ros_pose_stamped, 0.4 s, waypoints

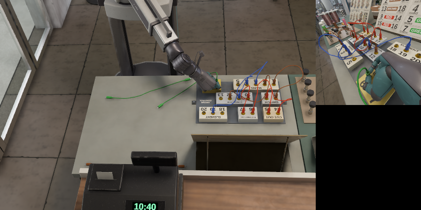R 455 480 44, -56 43 -71, 77 60 -24, 0, tips 16 37 103, 19 58 104, 7 32 70, -8 29 64, -17 31 56. Base. Camera 1809 494 1484, -63 -15 -76, -13 99 -9
pose: {position: {x: 0.4552, y: 0.4795, z: 0.0438}, orientation: {x: -0.446, y: -0.810, z: -0.059, w: 0.377}}
gripper: {position: 0.0000}
thumb: {thumb_x: 0.0162, thumb_y: 0.0371, thumb_z: 0.1031}
index: {index_x: 0.0190, index_y: 0.0582, index_z: 0.1037}
middle: {middle_x: 0.0067, middle_y: 0.0320, middle_z: 0.0699}
ring: {ring_x: -0.0076, ring_y: 0.0290, ring_z: 0.0637}
little: {little_x: -0.0171, little_y: 0.0310, little_z: 0.0563}
base: {forward: 0.0000, left: 0.0000, turn_left: 0.000}

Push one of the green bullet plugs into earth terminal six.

pose: {position: {x: 0.4539, y: 0.4805, z: 0.0398}, orientation: {x: -0.446, y: -0.810, z: -0.058, w: 0.377}}
thumb: {thumb_x: 0.0172, thumb_y: 0.0480, thumb_z: 0.0962}
index: {index_x: 0.0216, index_y: 0.0458, index_z: 0.0962}
middle: {middle_x: 0.0067, middle_y: 0.0320, middle_z: 0.0702}
ring: {ring_x: -0.0079, ring_y: 0.0293, ring_z: 0.0626}
little: {little_x: -0.0166, little_y: 0.0310, little_z: 0.0570}
base: {forward: 0.0001, left: 0.0001, turn_left: 0.000}
